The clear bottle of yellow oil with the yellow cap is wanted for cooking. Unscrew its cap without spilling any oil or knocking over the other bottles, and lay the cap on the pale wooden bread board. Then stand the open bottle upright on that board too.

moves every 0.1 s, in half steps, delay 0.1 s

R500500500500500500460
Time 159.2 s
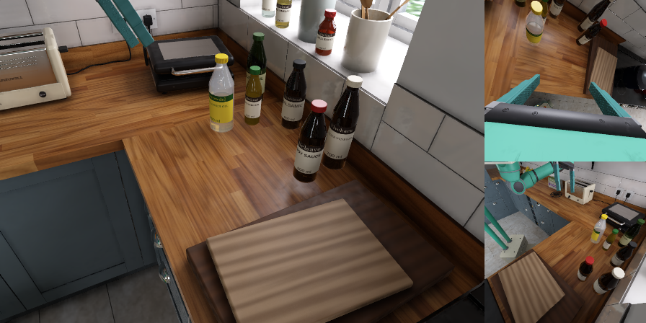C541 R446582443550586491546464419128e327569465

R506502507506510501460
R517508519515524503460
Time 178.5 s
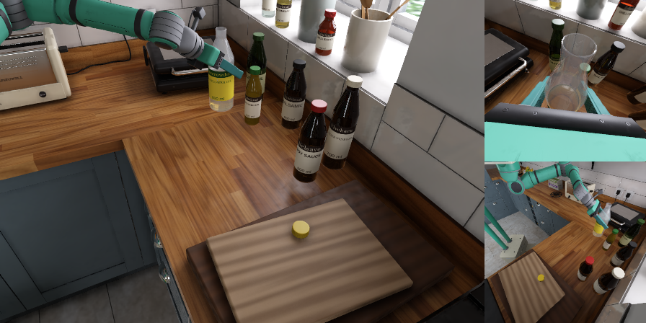C541 R496623502555562556572500430073e361569470

hold
hold
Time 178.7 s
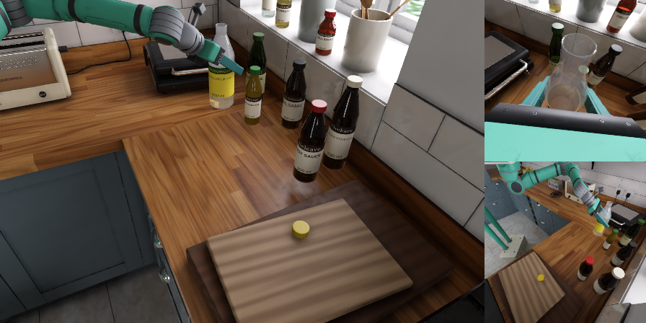C541 R496622502555562556572500430073e361568469

hold
hold
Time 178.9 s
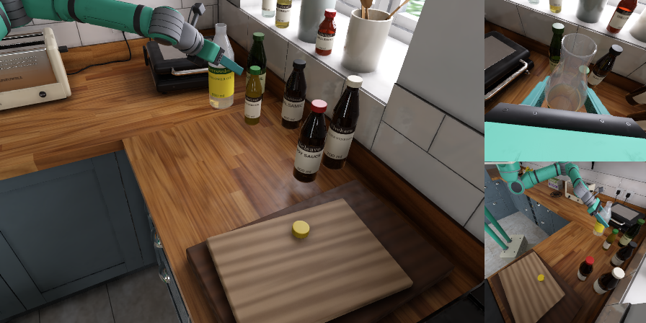C541 R496622502555562556572500430073e360568469

hold
R505498497
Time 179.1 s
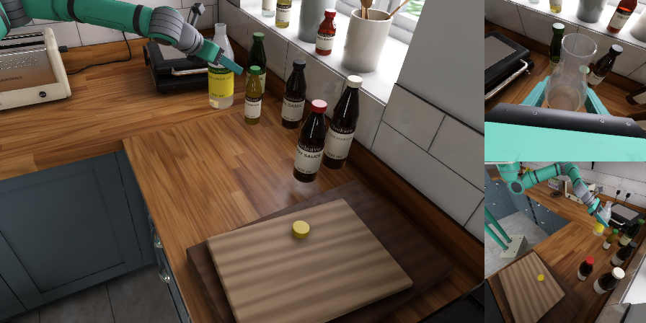C541 R495622502555562556572500430073e360568469

R507498496
hold
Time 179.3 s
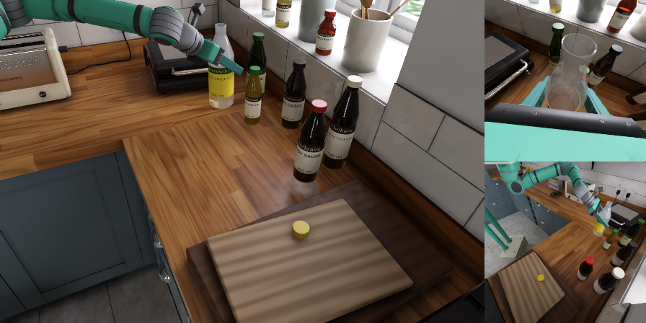C541 R496622502555562556572500430073e361568469

hold
R503498477498504500500
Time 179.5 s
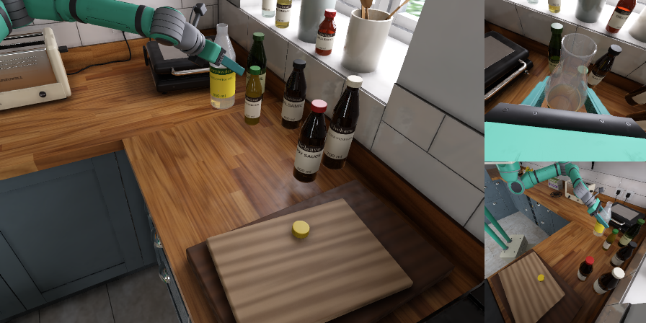C541 R497622502555562556572500430073e361568469

R506498455499508502500
R513496431499510502500e509486496
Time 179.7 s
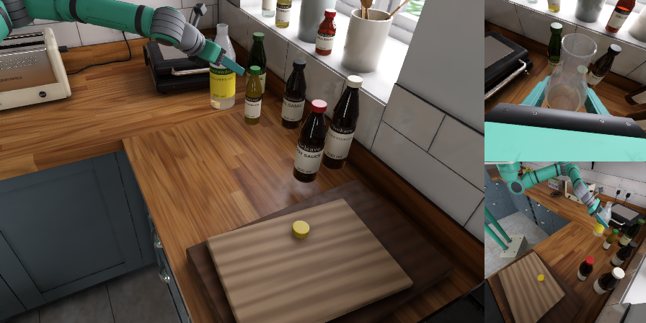C541 R497622501555562556571500430073e361568470

R517496416497512505500e516484496
R517498408497516505500e518486496
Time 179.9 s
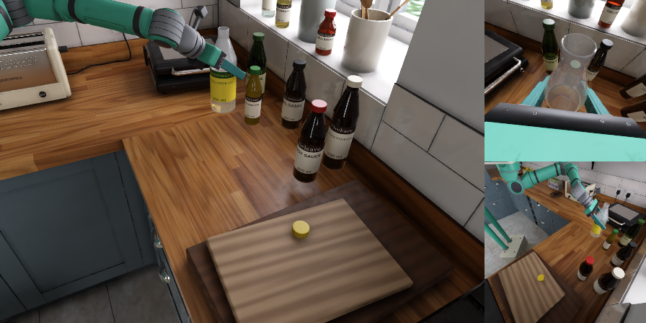C541 R498622493557563553568500427073e362567469

R518500401497518505500e519486495
R518500393497518503500e523486494
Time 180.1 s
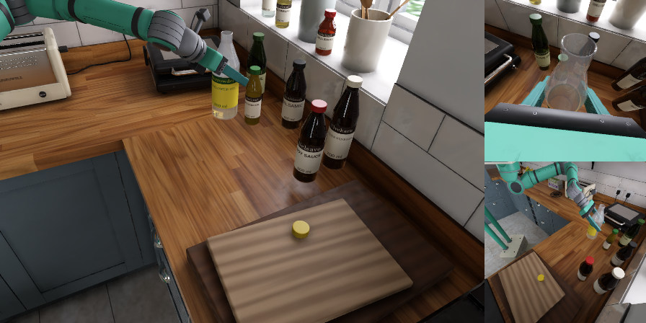C541 R500622483559564549564501423073e364566469

R521500388497518503500e532488495
R522498386497518503500e537490493
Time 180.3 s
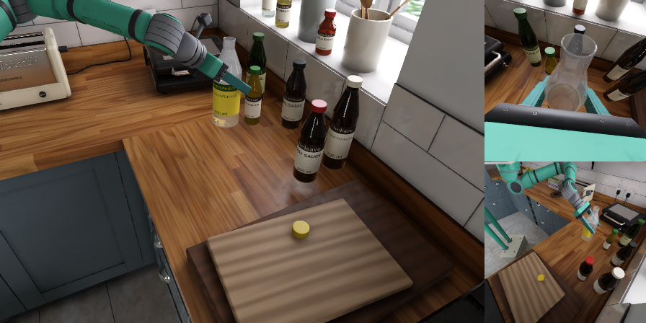C541 R502622472561565545559501419073e367564468

R524498383497520503500e541490492
R521498382499520502500e543492492
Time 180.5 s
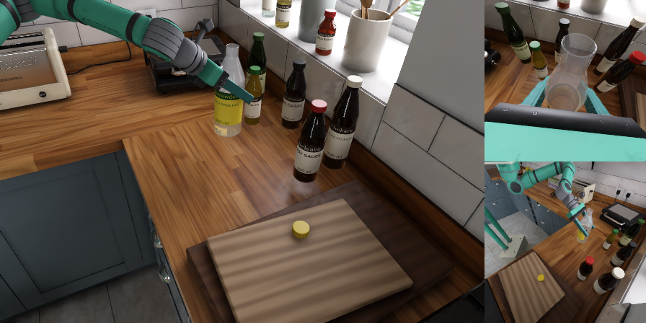C541 R505622460563566540553500415073e371563468

R521498382499520502500e549494490
R522498384499520502500e551494488
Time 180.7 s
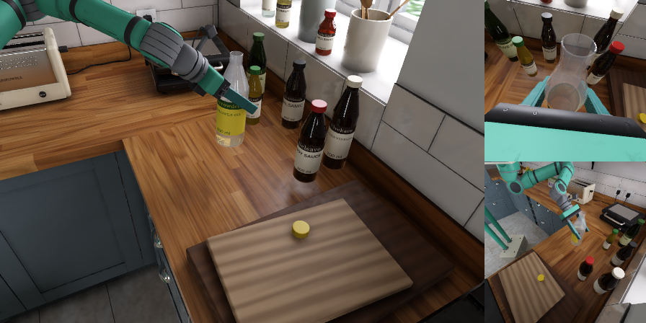C541 R507622447565567535547500412073e375563467

R522498386498520500500e553494488
R522498386498520500500e556496485
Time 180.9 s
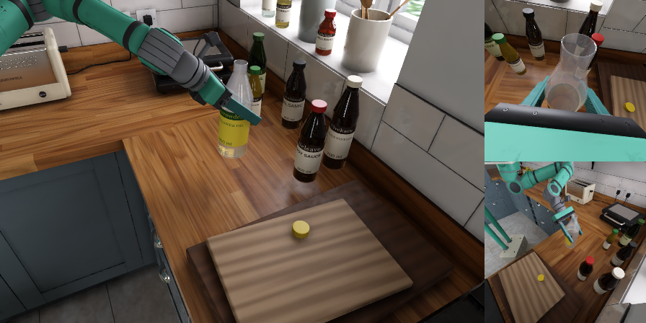C541 R510622435567568530540500408073e381562466

R522498384500520500500e559498482
R522498384500520498500e563500479
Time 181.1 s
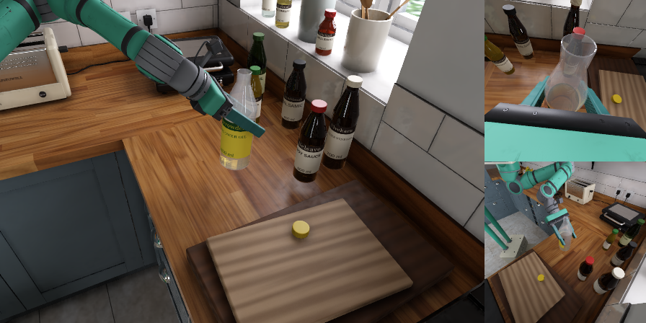C541 R512622423569568525534500406073e387562464

R522498384500520498500e564502477
R522500384498520499500e568502474
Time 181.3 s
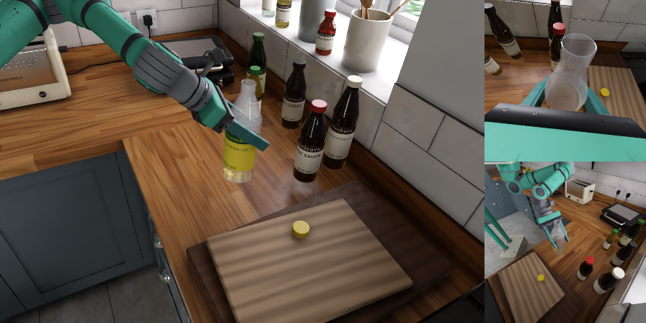C541 R515622410571567520527500404073e394562462

R522500384500520498500e569504469
R520500386499520496500e570506467
